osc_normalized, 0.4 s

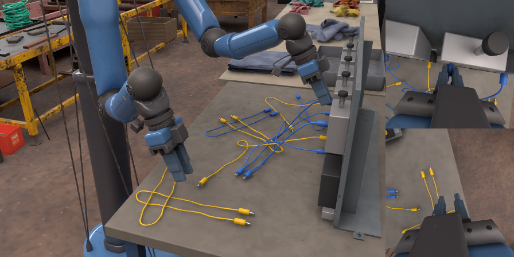R 407 -440 172, 37 -4 -93, -9 -100 1, 24. L 682 -55 235, 49 0 -87, 0 -100 0, 13. Base. Camera 732 -1136 681, -35 82 -46, 93 37 -4

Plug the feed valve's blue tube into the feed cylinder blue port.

[0.000, 0.000, 0.000, 0.000, 0.000, 0.000, 0.49, 0.000, 0.000, 0.000, 0.000, 0.006, 0.001, 0.48, -0.002, 0.000, 0.000]
